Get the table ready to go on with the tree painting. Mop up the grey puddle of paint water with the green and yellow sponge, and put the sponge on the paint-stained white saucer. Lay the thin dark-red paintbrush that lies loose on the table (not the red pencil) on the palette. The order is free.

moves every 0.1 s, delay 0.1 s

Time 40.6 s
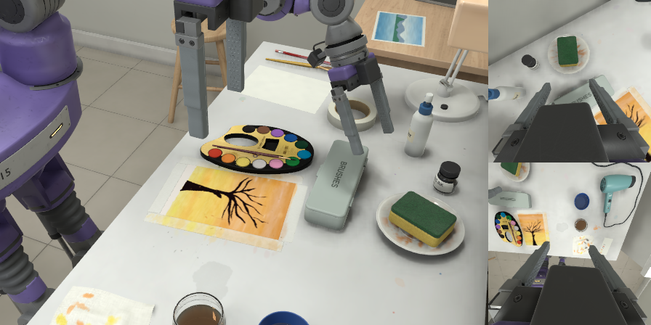C539 R495571366500600500463500407080e395511396 L557632430535587464428500430078e452526474

hold
hold
hold
hold
hold
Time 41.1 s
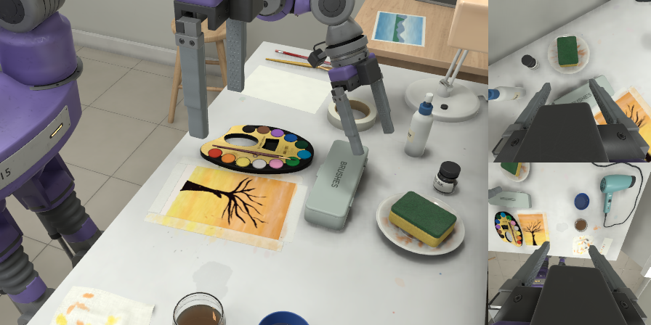C539 R495571366500600500463500407080e395511396 L557632430535587464428500430078e452526474

hold
hold
hold
hold
hold
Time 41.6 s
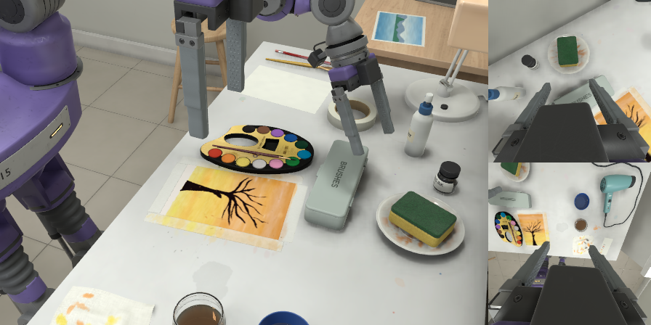C539 R495571366500600500463500407080e395511396 L557632430535587464428500430078e452526474

hold
hold
hold
